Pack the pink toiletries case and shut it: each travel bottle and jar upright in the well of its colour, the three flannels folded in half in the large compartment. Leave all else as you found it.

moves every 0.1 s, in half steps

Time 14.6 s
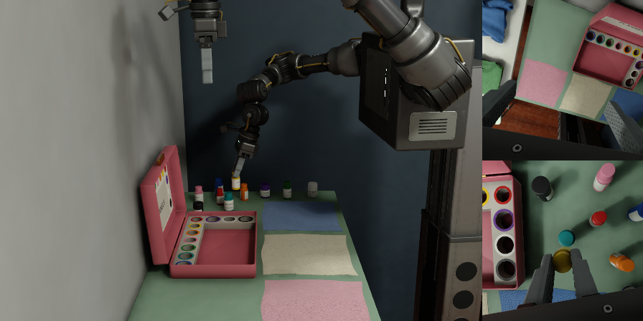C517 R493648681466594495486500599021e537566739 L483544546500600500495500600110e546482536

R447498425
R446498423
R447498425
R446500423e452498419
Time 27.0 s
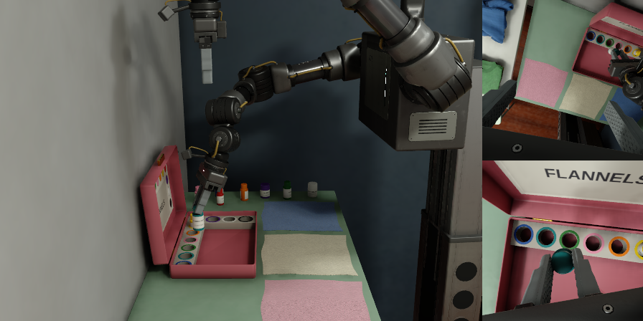C517 R467645599460591487470500595025e513567666 L483544546500600500495500600110e546482536

R477506434501498502500
R476516451
R475524466
R479530483
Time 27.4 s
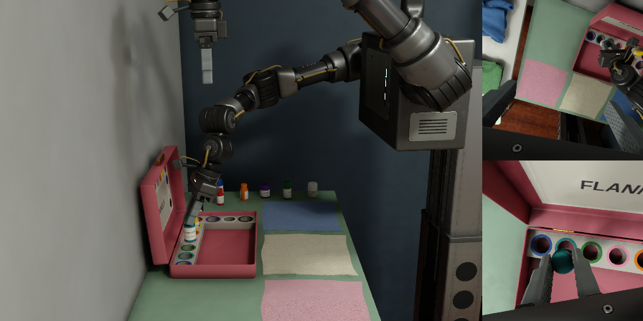C517 R462649589460591488470500595024e516568651 L483544545500600500495500600110e546482536

R484532494
R490534500
R496532501
R500526500
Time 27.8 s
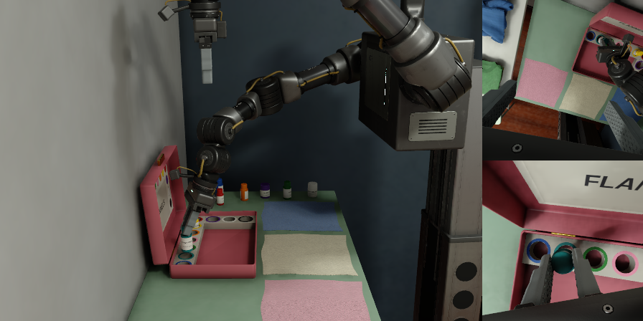C517 R460656588460591487470500595024e519573646 L483544546500600500495500600110e546482536

R502522499
R500518500
R500510500
hold
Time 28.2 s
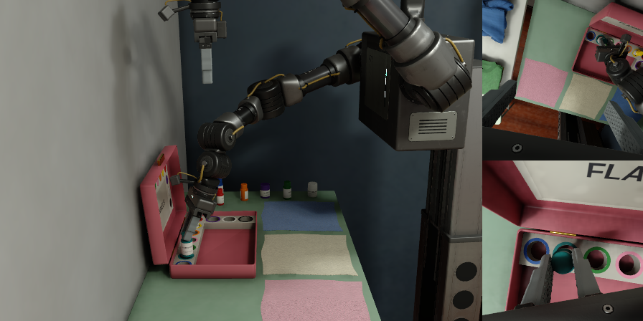C517 R460659588460591487469500595024e520575645 L483544546500600500495500600110e546482536

hold
R501500502
hold
hold
hold
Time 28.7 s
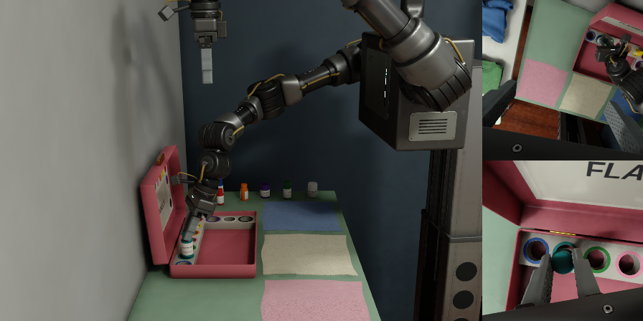C517 R460659588460591487469500595025e520575645 L483544546500600500495500600110e546482536

R497500499
hold
R496500498
hold
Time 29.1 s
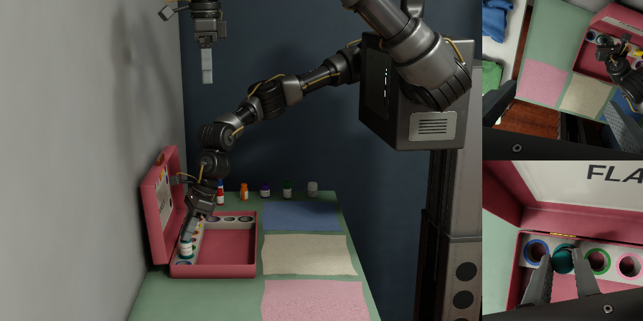C517 R459660588460591487470500595025e520575645 L483544546500600500495500600110e546482536

R497502499
R497504499
R498506501
R500508500
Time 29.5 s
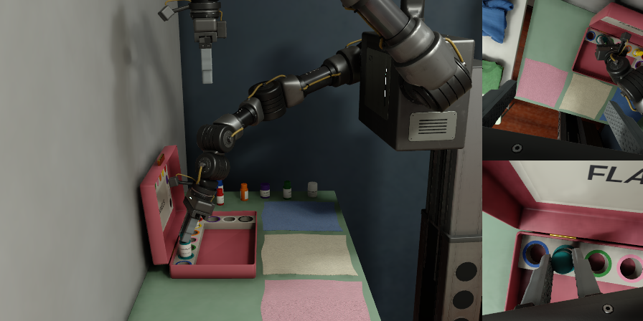C517 R459661588460591487470500595025e521576643 L483544546500600500495500600110e546482536

R500512500
R502514499
R501516502
R500514500
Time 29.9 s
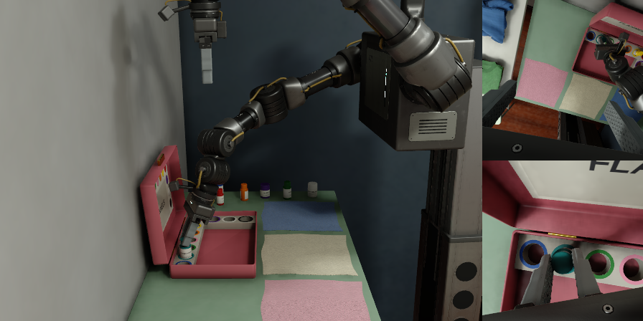C517 R459664588460591487470500595025e522578642 L483544546500600500495500600110e546482536

R500512500
hold
hold
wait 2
R500500500500500500513
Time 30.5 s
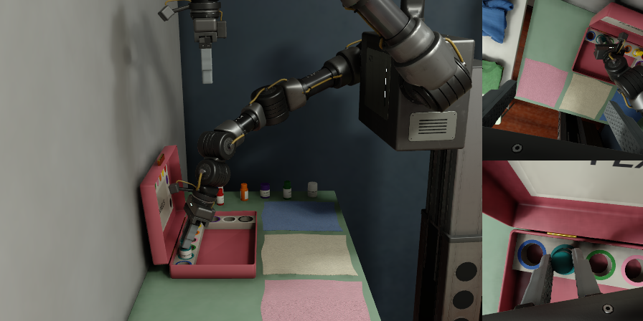C517 R459665588460591487470500595025e522579641 L483544546500600500495500600110e546482536

hold
hold
hold
hold
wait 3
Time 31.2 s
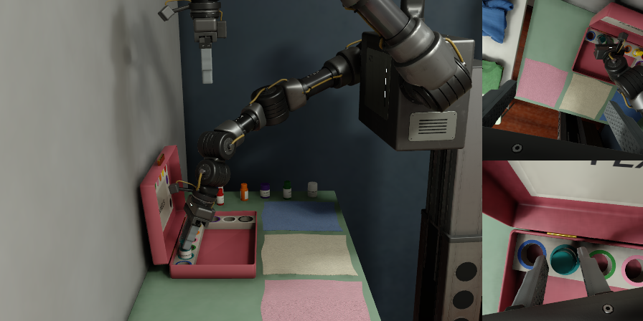C517 R459665588460591487470500595038e523579641 L483544546500600500495500600110e546482536

R500492500
R501486502
R506474501
R514468503e483474528
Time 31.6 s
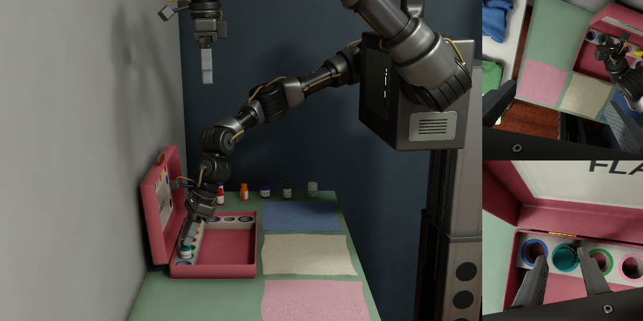C517 R459661588460591487470500595038e521577643 L483544546500600500495500600110e546482536

R523462506
R532464515
R530470533
R526482552498502501500
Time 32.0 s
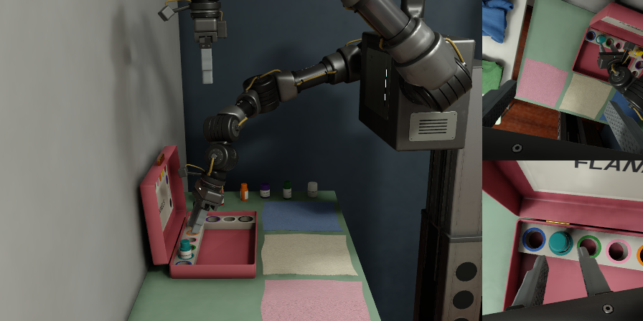C517 R465654593459590487470500595038e516572654 L483544545500600500495500600110e546482536

R519494574
R512500586498502501500e487496596
R508502591
R508502594501502502500
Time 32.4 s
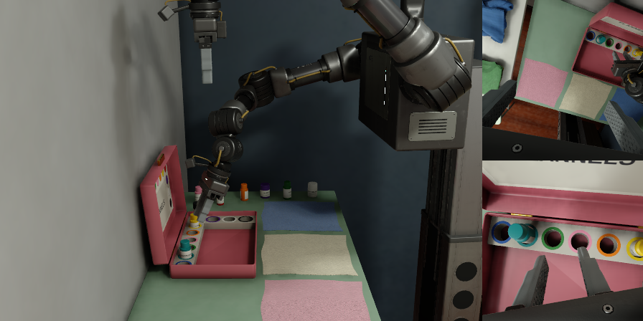C517 R468654611458590487471500596038e514572674 L483544546500600500495500600110e546482536

R508502594501504502500
R508502594
R507502592498502501500e512494589
R508502594499502503500e516492588
